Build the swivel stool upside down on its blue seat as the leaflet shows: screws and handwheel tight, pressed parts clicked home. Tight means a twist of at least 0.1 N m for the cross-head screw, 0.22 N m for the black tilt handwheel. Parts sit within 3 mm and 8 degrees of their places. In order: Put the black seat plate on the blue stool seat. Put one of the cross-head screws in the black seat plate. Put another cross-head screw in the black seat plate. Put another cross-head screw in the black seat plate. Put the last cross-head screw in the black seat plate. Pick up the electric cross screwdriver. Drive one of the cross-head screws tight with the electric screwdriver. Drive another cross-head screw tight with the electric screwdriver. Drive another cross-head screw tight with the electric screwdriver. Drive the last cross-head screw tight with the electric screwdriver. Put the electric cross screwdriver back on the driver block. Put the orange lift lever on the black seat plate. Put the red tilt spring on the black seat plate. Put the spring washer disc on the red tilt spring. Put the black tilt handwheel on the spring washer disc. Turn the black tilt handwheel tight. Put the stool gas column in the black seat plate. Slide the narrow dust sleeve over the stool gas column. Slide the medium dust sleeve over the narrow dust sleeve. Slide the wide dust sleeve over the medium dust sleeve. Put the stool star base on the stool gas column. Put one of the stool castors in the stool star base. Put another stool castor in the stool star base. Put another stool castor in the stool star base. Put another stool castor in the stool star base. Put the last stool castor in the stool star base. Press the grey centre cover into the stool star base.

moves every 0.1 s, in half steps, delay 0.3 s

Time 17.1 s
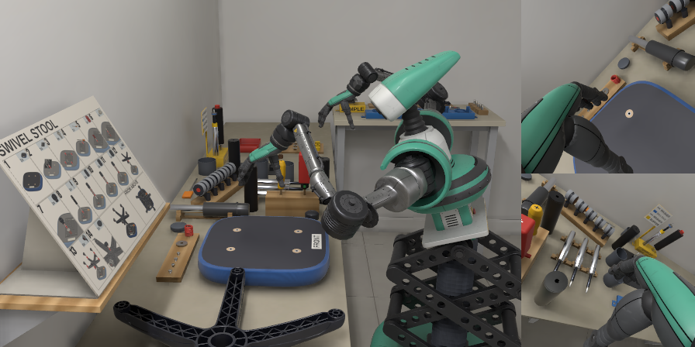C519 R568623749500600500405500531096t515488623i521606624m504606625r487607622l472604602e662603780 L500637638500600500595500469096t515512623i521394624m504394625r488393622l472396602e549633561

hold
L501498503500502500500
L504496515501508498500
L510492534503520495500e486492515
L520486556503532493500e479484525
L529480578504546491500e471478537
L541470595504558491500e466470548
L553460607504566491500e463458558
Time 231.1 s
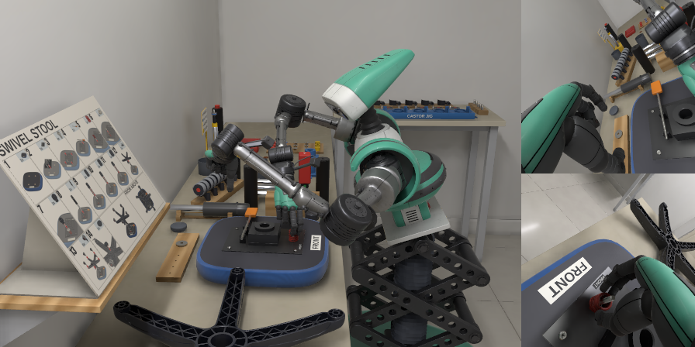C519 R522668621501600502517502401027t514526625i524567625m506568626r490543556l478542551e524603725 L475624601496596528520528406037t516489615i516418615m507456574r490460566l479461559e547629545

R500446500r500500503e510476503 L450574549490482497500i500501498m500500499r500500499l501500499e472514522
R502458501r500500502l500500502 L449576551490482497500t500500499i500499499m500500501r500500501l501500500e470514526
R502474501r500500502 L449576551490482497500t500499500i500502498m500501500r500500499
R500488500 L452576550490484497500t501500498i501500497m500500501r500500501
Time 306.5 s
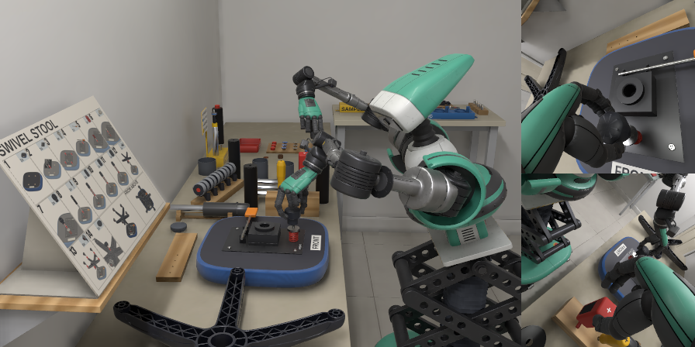C519 R545624713501600502517502401040t515519625i524574625m506575626r490540566l478539560e606614755 L521654619500600500591500542040t515482624i523426625m507427625r490457556l478458551e552601544

L502502496
L503504499499500497500
L502504501
L500504500500500500500
L501504498
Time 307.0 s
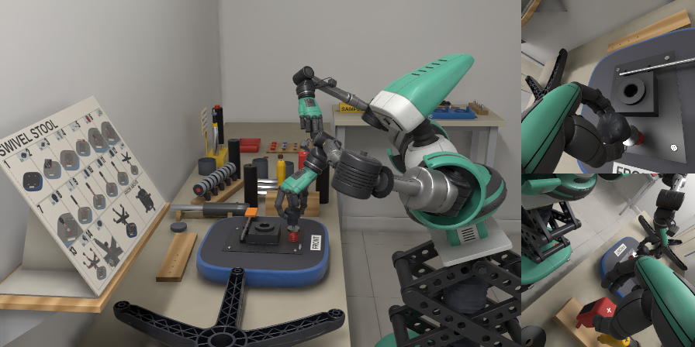C519 R545624713501600502517502401040t515519625i524574625m506575626r490540566l478539560e606614755 L521654618500600500591500542040t515482624i523426625m507427625r490457556l478458551e552601544

L501504498
L500508500
L500498500
hold
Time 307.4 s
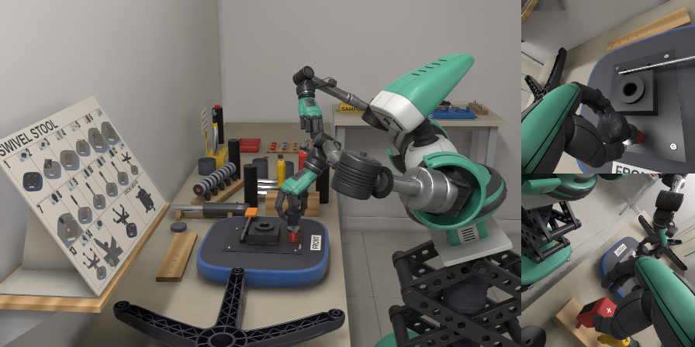C519 R545624713501600502517502401040t515519625i524574625m506575626r490540566l478539560e606614755 L521655618500600500591500542040t515482624i523426625m507427625r490457556l478458551e552601544

L500500500
hold
hold
Lt501479496i499510499m499510497
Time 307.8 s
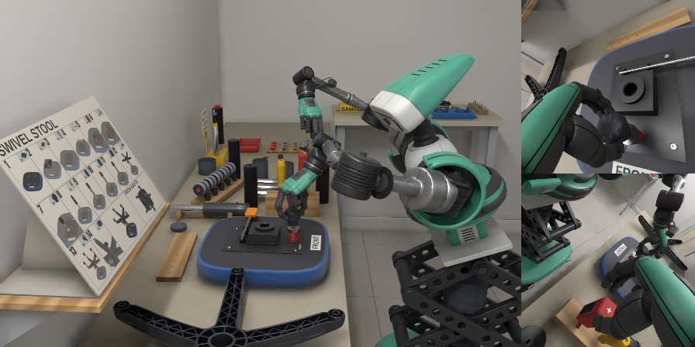C519 R545624713501600502517502401040t515519625i524574625m506575626r490540566l478539560e606614755 L521655618501600500591499542040t516482624i523426625m507427625r490457556l478458551e552601544

L500498500
L500496500
L502494501
L504494502
L504494502
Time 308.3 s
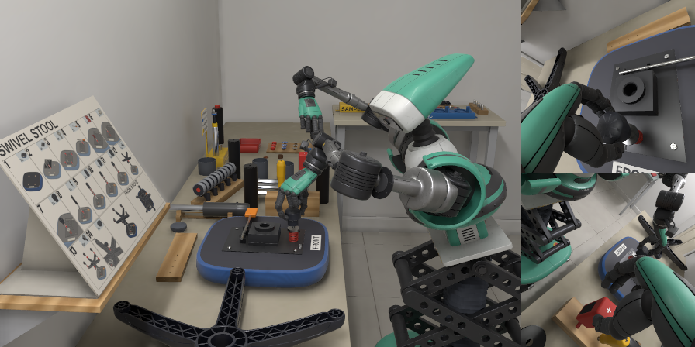C519 R545624713501600502517502401040t515519625i524574625m506575626r490540566l478539560e606614755 L521655618500600500591500542040t515482624i523426626m506427625r490457556l478458551e552601544

hold
hold
hold
L500500500
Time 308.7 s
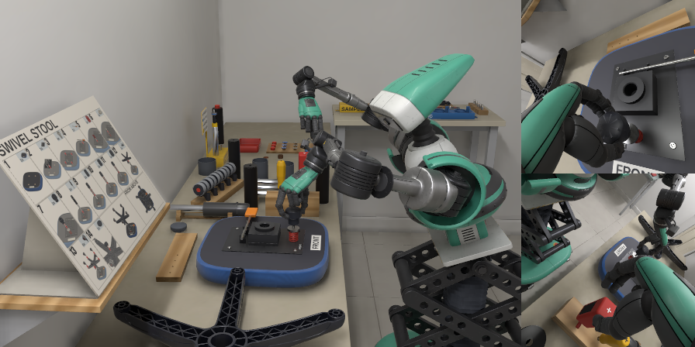C519 R545624713501600502517502401040t515519625i524574625m506575626r490540566l478539560e606614755 L521654619500600500591500542040t515482624i523426626m506427625r490457556l478458551e552601544

L500504500t500479496i499510498
L500506500501500503500
L500506500
L500504500500500500500
L500498500500500500500
hold
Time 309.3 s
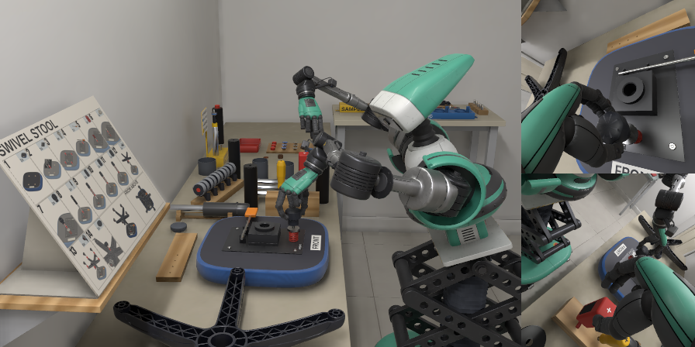C519 R545624713501600502517502401040t515519625i524574625m506575626r490540566l478539560e606614755 L521655619499600500591500542040t514482624i523426626m506427625r490457556l478458551e552601544

hold
hold
hold
hold
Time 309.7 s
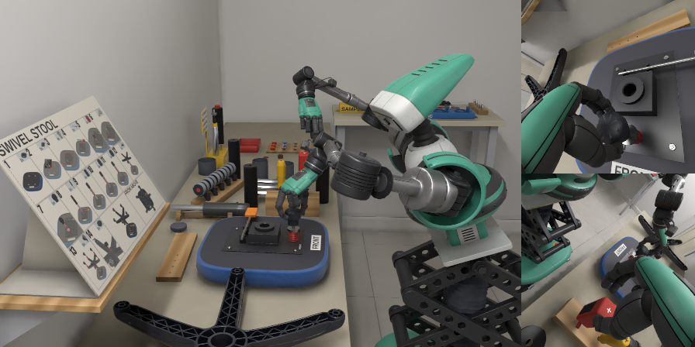C519 R545624713501600502517502401040t515519625i524574625m506575626r490540566l478539560e606614755 L521655619499600501591500542040t514482624i523427626m506427625r490457556l478458551e552601544

hold
L502498501
L502496501
L503494504
L502496505
L502500505t503479495
L502504501
hold
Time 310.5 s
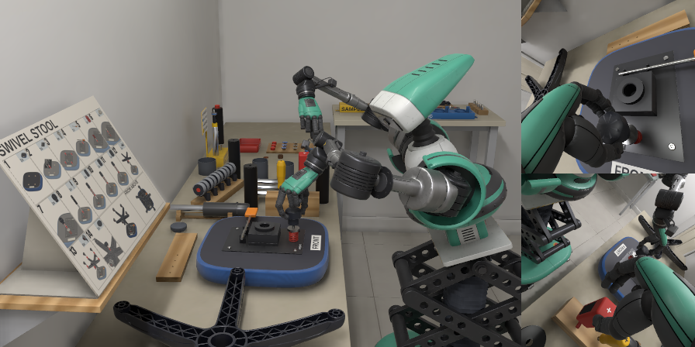C519 R545624713501600502517502401040t515519625i524574625m506575626r490540566l478539560e606614755 L521654619499600501591500542040t514482624i523427626m506427625r490457556l478458551e552601544

L500504500
L500504500
L502504501
L502504501
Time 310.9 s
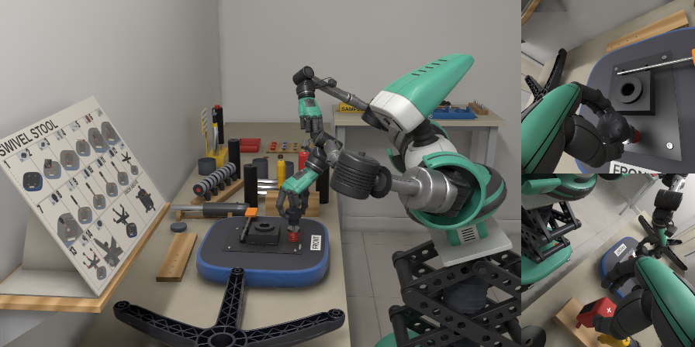C519 R545624713501600502517502401040t515519625i524574625m506575626r490540566l478539560e606614755 L522655620499600500591500542040t515482624i523426626m506427625r490457556l478458551e552601545

L502506501
L500508500
L500508500
L502510501
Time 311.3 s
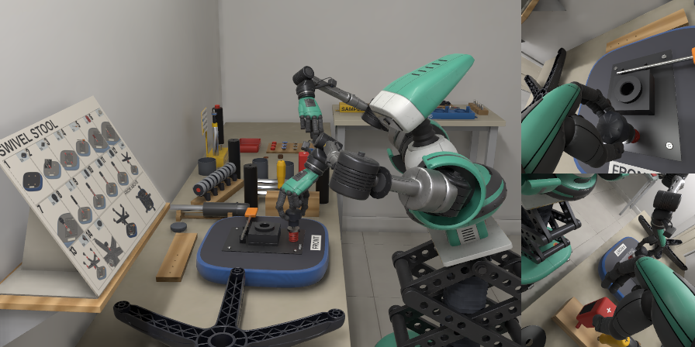C519 R545624713501600502517502401040t515519625i524574625m506575626r490540566l478539560e606614755 L522656620499600500591501542040t515482624i523426626m506427625r490457556l478458551e552602545

L500498500
hold
hold
L502498501
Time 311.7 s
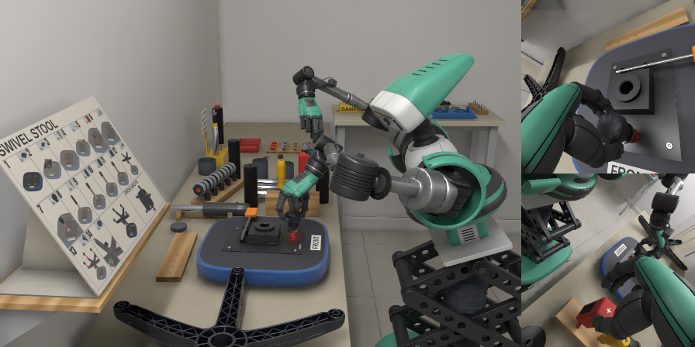C519 R545624713501600502517502401040t515519625i524574625m506575626r490540566l478539560e606614755 L521657620499600501591501542040t515482624i523426626m506427625r490457556l478458551e551602545

hold
hold
L501498503501510498500
L501500503501548498500
L500500500500586500500
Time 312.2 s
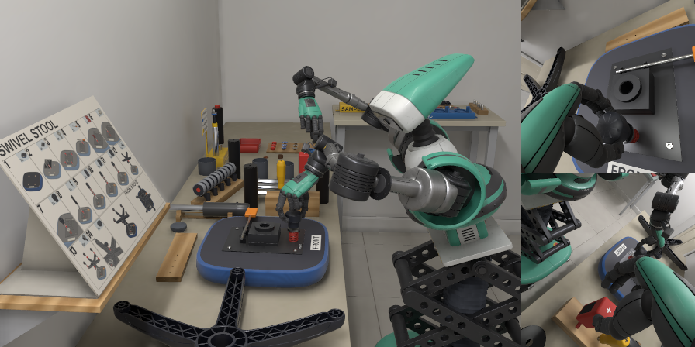C519 R545624713501600502517502401040t515519625i524574625m506575626r490540566l478539560e606614755 L521657620499600500591501542040t515482624i523426626m506427625r490457556l478458551e551602545

L500500500501604503500
L500500500501608503500
L501500498502608501500
L501500498502606501500
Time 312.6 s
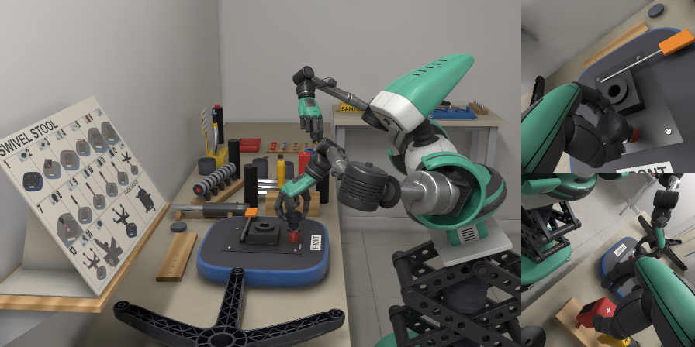C519 R545624713501600502517502401040t515519625i524574625m506575626r490540566l478539560e606614755 L521657620500600500600500501040t515482624i523426626m506427625r490457556l478458551e555605537

L499502497501606503500t501480496i499511498
L499502497501606503500
L499502497501606503500
L497504496500606500500
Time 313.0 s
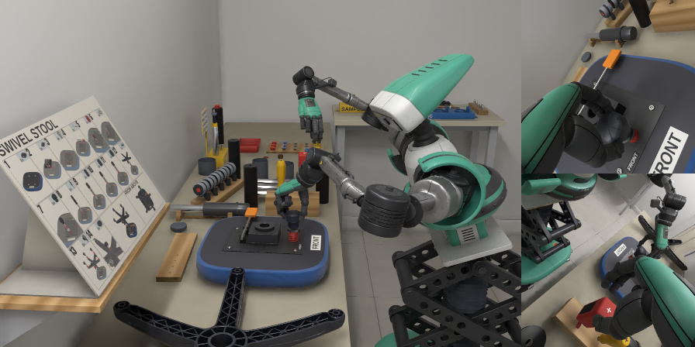C519 R545624713501600502517502401040t515519625i524574625m506575626r490540566l478539560e606614755 L522657620500600500570500429040t515482624i523426626m506427625r490457556l478458551e564614522

L499504497500606500500
L499504497500606500500t498481496
L499504497500608500500
L501506498498608499500
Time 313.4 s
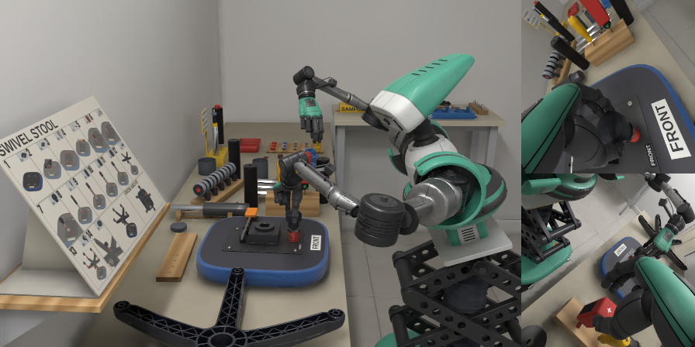C519 R545624713501600502517502401040t515519625i524574625m506575626r490540566l478539560e606614755 L522657620499600500499500400040t517481624i524425626m506427626r490457556l478458551e562620523

L501506498497608501500
L501504498497608501500
L501504498498592499500
L501504498498552499500
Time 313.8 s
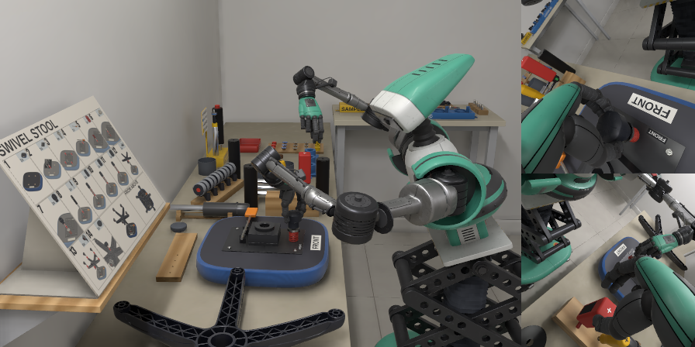C519 R545624713501600502517502401040t515519625i524574625m506575626r490540566l478539560e606614755 L522657620499600501429500430040t515481624i524425626m506426626r490457556l478458551e551624537

hold
hold
hold
L500494500
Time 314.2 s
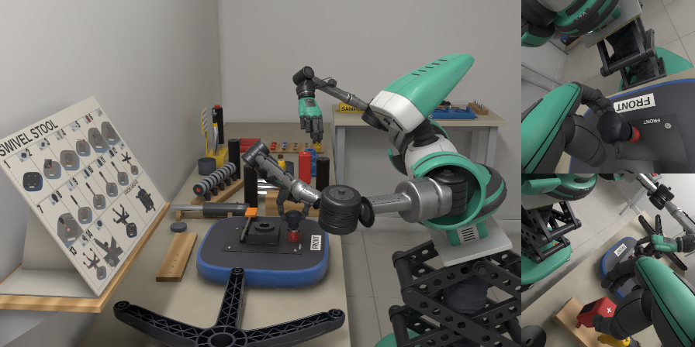C519 R545624713501600502517502401040t515519625i524574625m506575626r490540566l478539560e606614755 L522657620500600502403500475040t514481624i524426626m506426626r490457556l478458551e545625552

L498488499
hold
L501490498
Lt502482496i498513497
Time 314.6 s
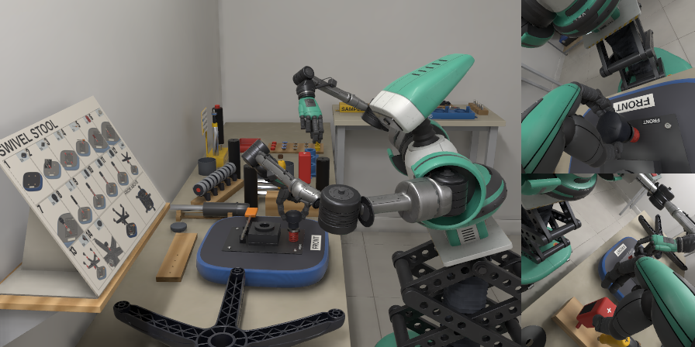C519 R545624713501600502517502401040t515519625i524574625m506575626r490540566l478539560e606614755 L522657620500600501403500475040t514481624i524426626m506426626r490457556l478458551e545625552

hold
L501492498t501486497i499509498m500509497
L501496498t500495499i500503499m500503499
L501500498498488499500t500501500i500499500m500499500
L499500497498450499500t500501500i500499500m500499500
L499498497498412499500t500502500i500498500m500498500e528502427
L499498497500392500500t500502500i500498500m500498500
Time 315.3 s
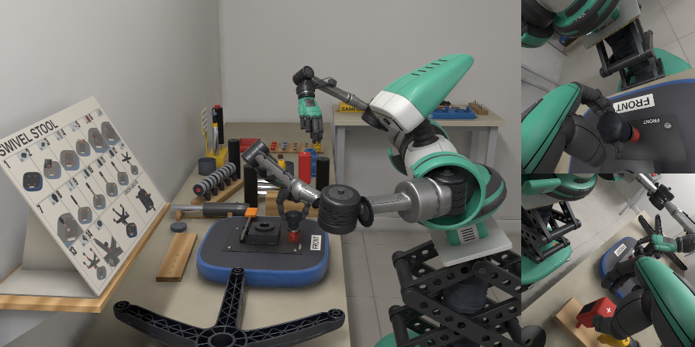C519 R545624713501600502517502401040t515519625i524574625m506575626r490540566l478539560e606614755 L522657620500600501403500475041t514481624i524425626m506426626r490457556l478458551e545625552

L499498497500388500500t500505500i500495500m500495500r500501501l500501501e550496409
L499498497501386498500t501506500i500493500m500493499r500501502
L500496500501388498500r500501505l500501504
L503498499501390498500i500498500m500498499r500501504l501501504e551480440
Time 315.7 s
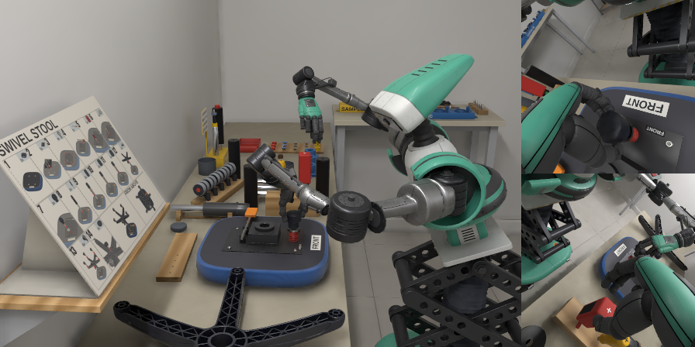C519 R545624713501600502517502401040t515519625i524574625m506575626r490540566l478539560e606614755 L522657620499600500430499428046t513483624i524422626m506422626r490457556l478458551e550626539

L503498499501392498500i500501500m500501500r500501507l501501506
L503498499503396499500t501500500
L504498502501398498500r500501505l500501504
L504500502501398498500i500501500r500500502l500500502e495470511
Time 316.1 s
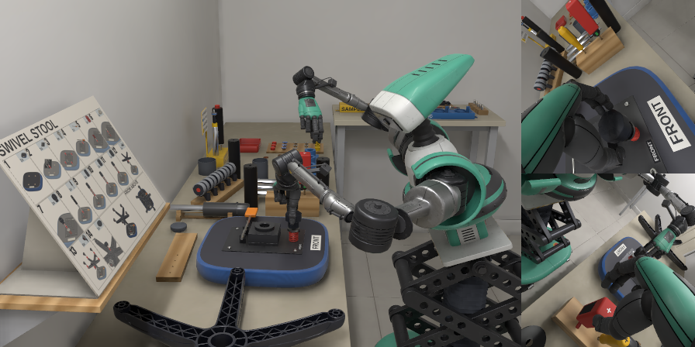C519 R545624713501600502517502401040t515519625i524574625m506575626r490540566l478539560e606614755 L521657620500600499506499400058t514489624i524416626m506416625r490459560l478460554e561623524

L503500504498396499500
L503500504498392499500
L501502503499388497500e443472573
L499502502499388497500
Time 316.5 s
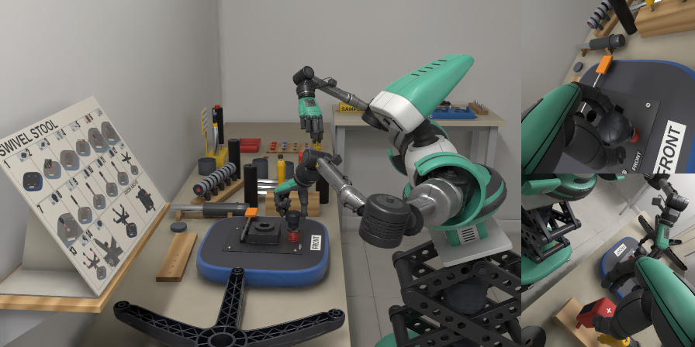C519 R545624713501600502517502401040t515519625i524574625m506575626r490540566l478539560e606614755 L522657620500600500574500433057t515489624i524417626m506417625r490460566l478461559e564618521

L500502500497388496500e448460599
L502498501496416498500e467456582
L503496499496460500500
hold
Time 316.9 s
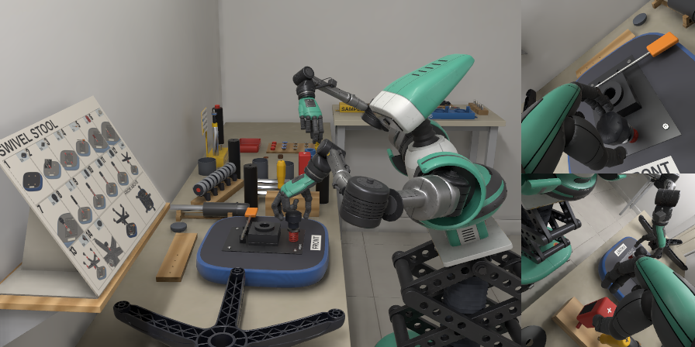C519 R545625713501600502517502401040t515519625i524574625m506575626r490540566l478539560e606615755 L522657620500600502600500507056t515489624i524418626m506417625r490459566l478461559e554613535

hold
hold
L502500501
hold
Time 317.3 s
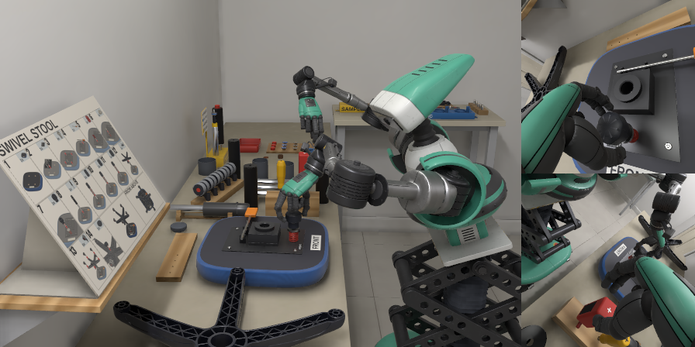C519 R545624713501600502517502401040t515519625i524574625m506575626r490540566l478539560e606614755 L522657620499600501590501543056t515489624i524418626m506417625r490459566l478461559e550607545

L502500501
L502502501
hold
hold
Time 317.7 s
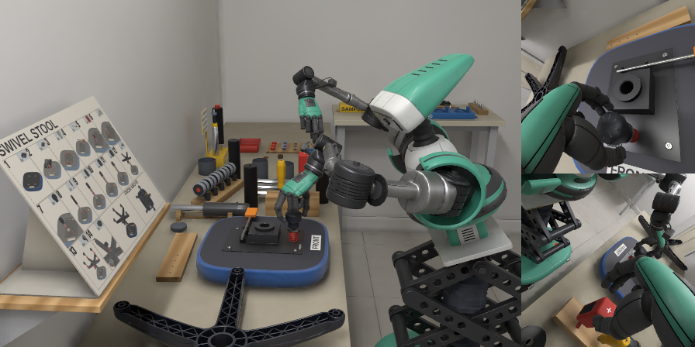C519 R545624713501600502517502401040t515519625i524574625m506575626r490540566l478539560e606614755 L522657620499600500590500543056t515489624i524418626m506417625r490459566l478461559e550607545

Lt500499500m500501500
L501498498t500495500i500505500m500505500
L500498496500502500500
L497498496500506500500t500495500i500505500m500505500
L499500497500506500500t500496500i500505500m500505500
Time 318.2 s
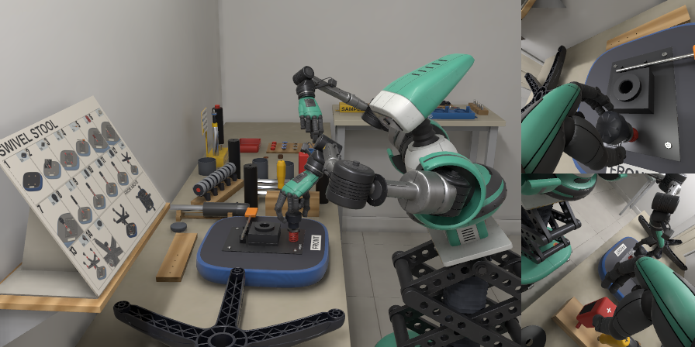C519 R545624713501600502517502401040t515519625i524574625m506575626r490540566l478539560e606614755 L522657620500600500590500543056t515489624i524418626m506418625r490459566l478461559e549607545

L501500498500532500500t500501500i500506500m500505500
L500498500502572501500i500506500m500505500
L501498498502598501500t500499500i500502500m500501500
L501498498501606503500t500493499i499503499m500502499
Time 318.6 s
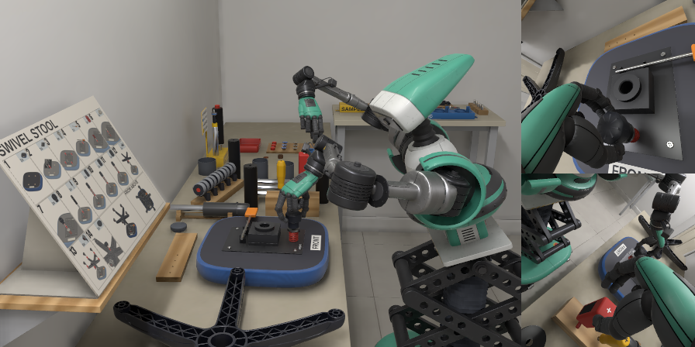C519 R545624713501600502517502401040t515519625i524574625m506575626r490540566l478539560e606614755 L522657620500600500592500538044t515484624i524424626m506425625r490459566l478461559e550607544

L503498499501608503500t500487498i499506498m500504498r500500497l501500497
L502496501501608503500t501485498i499508498m500506498
L500496500501606503500t501488498i499510498r500500497
L499496497504606502500i499511498m500508498r500500497l501500498
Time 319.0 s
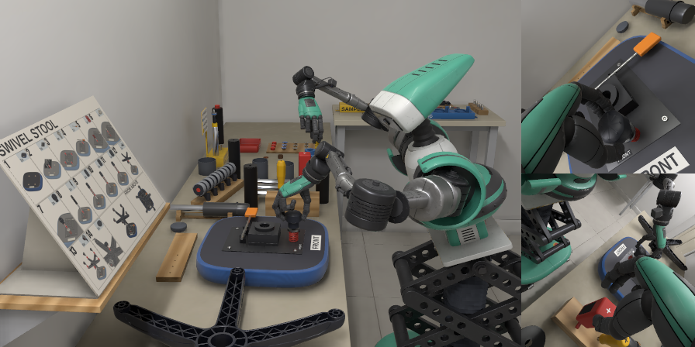C519 R545624713501600502517502401040t515519625i524574625m506575626r490540566l478539560e606614755 L521657619500600499595500469042t515483624i524425626m506427625r490459566l478461559e558613529

L499496497502606501500l500500498
L501496498502606501500t500489498r500500497l500500498
L501498498502606501500r500500497l500500498
L501498498502608501500
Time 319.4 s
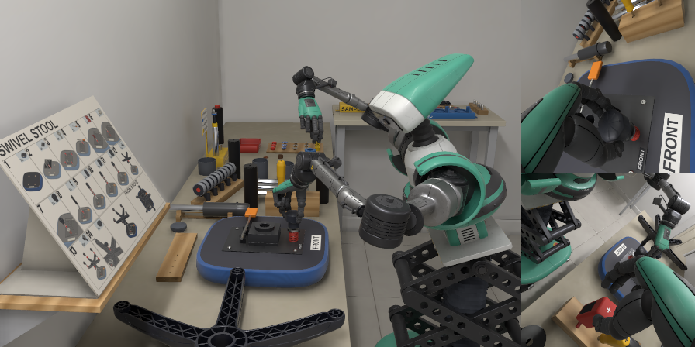C519 R545624713501600502517502401040t515519625i524574625m506575626r490540566l478539560e606614755 L521657620500600499545499411040t516480624i524424625m506426625r490459562l479460556e565619521

L503498499502608501500i499512498r500499497l500499498
L504498497500608500500
L502498496500608500500
L504500497500608500500r499499499l500499499
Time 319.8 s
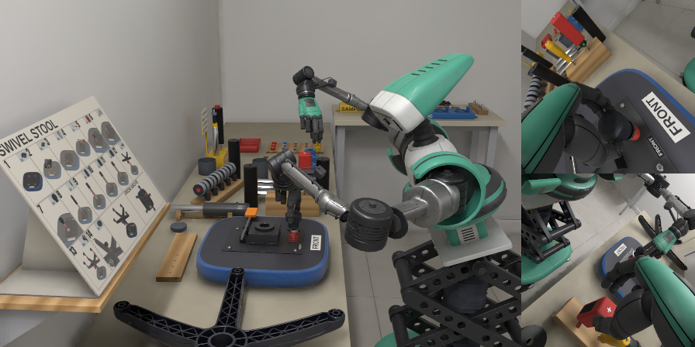C519 R545624713501600502517502401040t515519625i524574625m506575626r490540566l478539560e606614755 L521657620498600500468499405040t515480624i524424625m506426625r490460559l479460553e558625528

L504500497500606500500
L502500496498574499500
Lt503489499r500499499l500499499
hold
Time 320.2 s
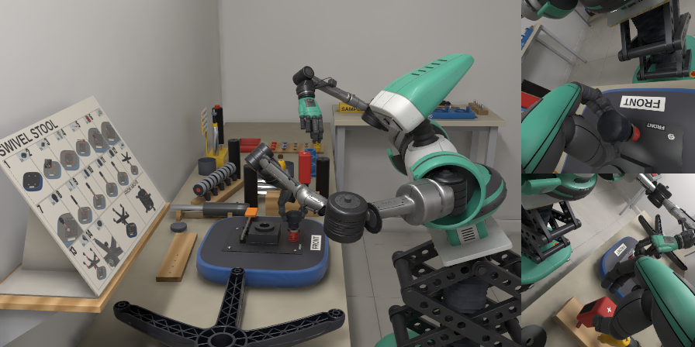C519 R545624713501600502517502401040t515519625i524574625m506575626r490540566l478539560e606614755 L521657620498600502410499456040t513480624i524424625m506426625r490458557l478459552e547627545

hold
L501500498500500500500t504488498
hold
L499500497
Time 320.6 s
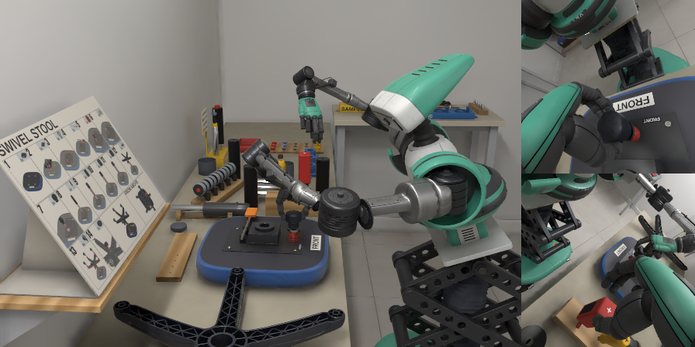C519 R545624713501600502517502401040t515519625i524574625m506575626r490540566l478539560e606614755 L522657620499600502403499477040t513481624i524425625m506427625r490457556l478458551e544627553

hold
L500500500500500500500
hold
hold
hold
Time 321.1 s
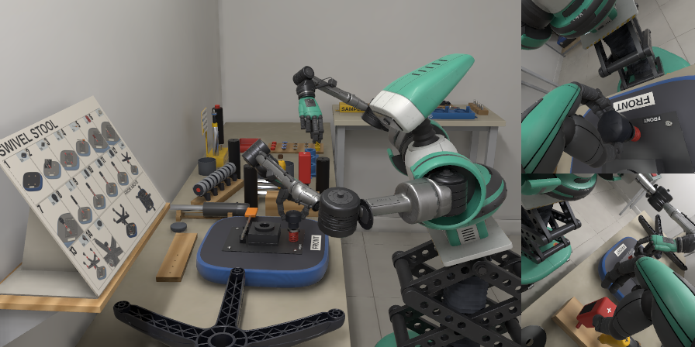C519 R545624713501600502517502401040t515519625i524574625m506575626r490540566l478539560e606614755 L522657621499600502403499477040t514481624i524425625m506427625r490457556l478458551e544628553

hold
L500500500500500500500
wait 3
L500500496498498499500t502491499i499506499m500504499
L499500493496488498500t500498500i500501500m500501500e504486487
L497500492497450496500t500501500i500499500m500499500e515482454
L496500494499410497500t501502500i500499500m500499500
L498500495501390498500t502502500i500498500m500499500
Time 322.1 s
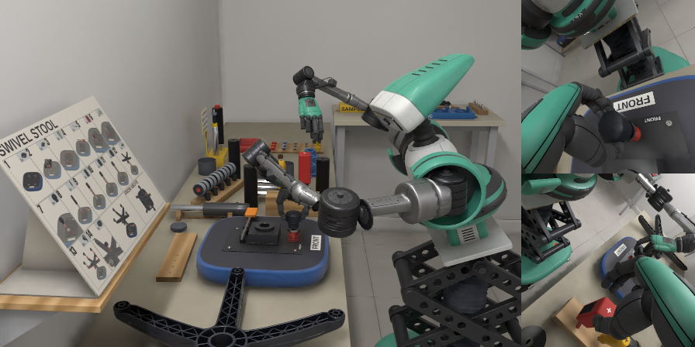C519 R545624713501600502517502401040t515519625i524574625m506575626r490540566l478539560e606614755 L522657621498600502403499477040t515481624i524425625m506427625r490457556l478458551e544628553

L498498495501386498500t501503500i500498500m500499500
L497498496503386499500t500506500i500494500m500494499r500501502l500501501
L498498499503388499500t500505500i499494500m500494499r500503503l501503503
L501496498504390497500m500494499r500502506l501502506e554480437
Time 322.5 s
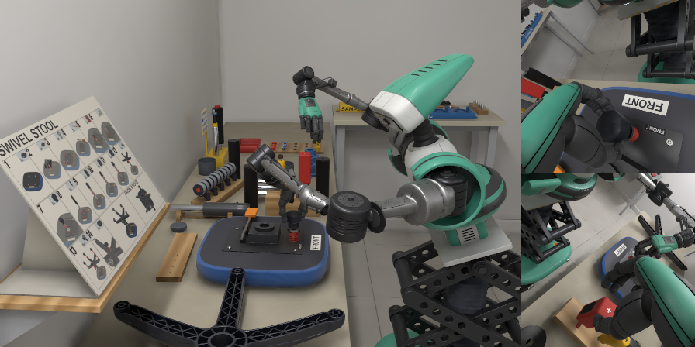C519 R545624713501600502517502401040t515519625i524574625m506575626r490540566l478539560e606614755 L522657620499600500429499430045t515483624i524423625m506424626r490457556l478458551e550626540

L503496499504392497500i500499500m500498500r500501504l501501504
L504496502503396499500i500501500m500501500r500500503l500500502
L504500502501398498500i500502500r500500502l500500502
L501498503501398498500r500500502
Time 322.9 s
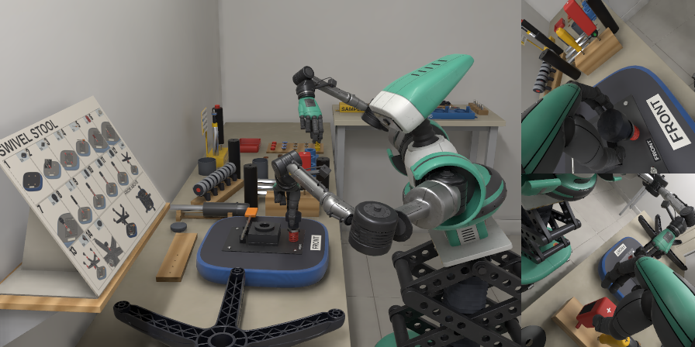C519 R545624713501600502517502401040t515519625i524574625m506575626r490540566l478539560e606614755 L521657620499600500504500400057t515488624i524416626m506417625r490460559l478460554e561625524

L501498503501396498500r500500502e475472530
L503500504501392498500r500500502l500500502
L502500501499388497500r500500502
L502500501500388496500r500500502e442460588
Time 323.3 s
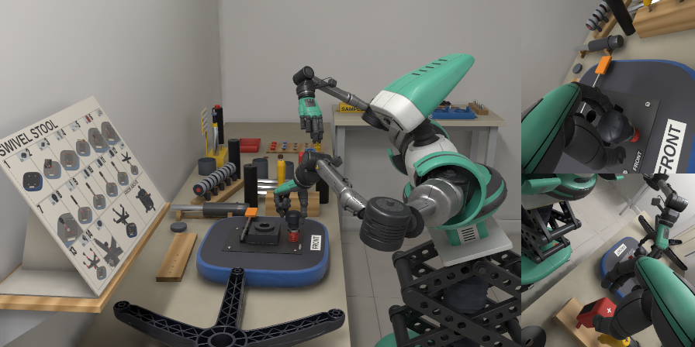C519 R545624713501600502517502401040t515519625i524574625m506575626r490540566l478539560e606614755 L521657620499600501572501431056t515489624i524418626m506418625r490460563l478460557e564620521

L501500503499388497500l501500501
L502500501496416498500r500500501e462466579
L502498501496460498500
L501498498
